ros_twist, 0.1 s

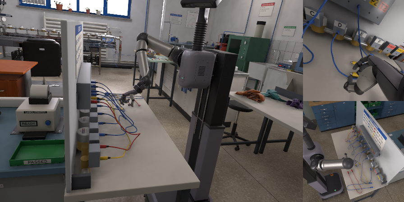R 431 -68 889, 17 37 -91, 91 -41 0, 12, tips 14 22 90, 15 57 92, 5 37 62, -9 34 55. Base. Camera 643 1133 1352, -28 -90 -32, -96 26 10

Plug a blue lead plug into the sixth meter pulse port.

twist: {linear: {x: 0.022, y: 0.048, z: -0.049}, angular: {x: 0.00, y: 0.00, z: 0.00}}
gripper: {position: 0.012}
thumb: {thumb_x: 0.000, thumb_y: 0.000, thumb_z: 0.000}
index: {index_x: 0.000, index_y: 0.000, index_z: 0.000}
middle: {middle_x: 0.000, middle_y: 0.000, middle_z: 0.000}
ring: {ring_x: 0.000, ring_y: 0.000, ring_z: 0.000}
cmd_vel: {linear: {x: 0.000, y: 0.000}, angular: {z: 0.00}}
